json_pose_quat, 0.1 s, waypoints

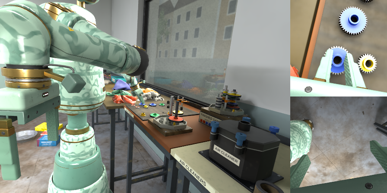R 141 -580 165, 0 0 -100, 0 -100 0, 110. L 370 342 32, 46 19 -87, 37 -93 -1, 22. Base. Camera 322 -858 338, 5 98 -21, 100 -4 6
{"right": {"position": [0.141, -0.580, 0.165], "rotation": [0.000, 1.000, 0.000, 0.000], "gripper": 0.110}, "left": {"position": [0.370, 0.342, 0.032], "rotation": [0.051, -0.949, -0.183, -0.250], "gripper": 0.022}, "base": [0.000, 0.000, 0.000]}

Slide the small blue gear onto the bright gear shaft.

{"right": {"position": [0.141, -0.580, 0.166]}, "left": {"position": [0.375, 0.330, 0.075], "rotation": [0.049, -0.950, -0.183, -0.250], "gripper": 0.000}, "base": [0.000, 0.000, -0.001]}
